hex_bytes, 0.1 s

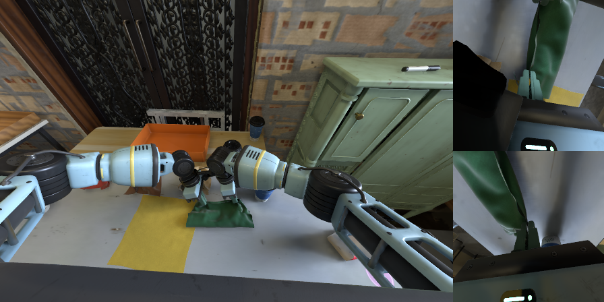R 33 575 297, 26 95 -18, 2 18 98, 2. L -94 578 288, 25 95 -17, -1 -17 -99, 2. Base. Head 3 45. Camera 629, 0 71 71, 100 0 0

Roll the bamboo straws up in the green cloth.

80083182E800800800F707F67D281F800800800FFF800800800800800
